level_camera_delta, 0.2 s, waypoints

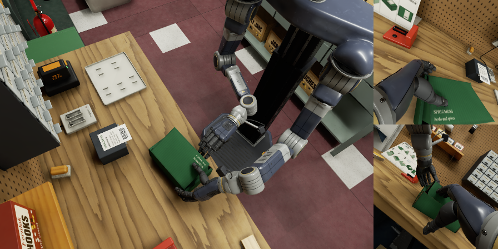R 145 954 393, -47 74 -48, -51 -67 -53, 96, tips 15 -12 123, 21 106 124, 4 106 126, -13 107 122, -28 103 103. L 45 917 275, -58 52 63, 55 -33 77, 89, tips 16 5 125, 21 -99 125, 3 -100 125, -12 -100 121, -28 -99 105. Base. Camera 1899, 4 88 47, 100 -5 0

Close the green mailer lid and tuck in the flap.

R509499508500500500500t500500500i500501500m500501500r500501500l500501500 L501502501498500503501t498501499i500500500m500500500r500500500l500500500 B500500500
